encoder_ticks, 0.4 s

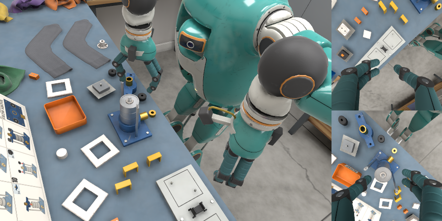R joints 113 23 -70 97 98 -93 -38, 363 95 188, -1 -1 -100, -72 70 0, 67, tips 0 -43 145, 12 41 147, -12 42 147. L joints 6 93 36 120 -75 110 -100, 314 425 242, 0 0 -100, -72 -70 0, 30, tips 0 24 145, 12 -24 147, -12 -24 147. Torso joints 449. Base. Camera 560 542 629, -38 -55 -75, -88 45 12
3330,2314,1247,3151,3162,989,1616,67,0,-43,145,12,41,147,-12,42,147,2116,3103,2453,3415,1199,3300,910,30,0,24,145,12,-24,147,-12,-24,147,449,0,0,2048

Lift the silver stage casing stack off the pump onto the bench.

3330,2305,1250,3094,3150,982,1505,68,0,-42,145,12,42,147,-12,41,147,2116,3103,2453,3415,1199,3300,910,31,0,25,145,12,-24,146,-12,-24,146,449,0,0,2048
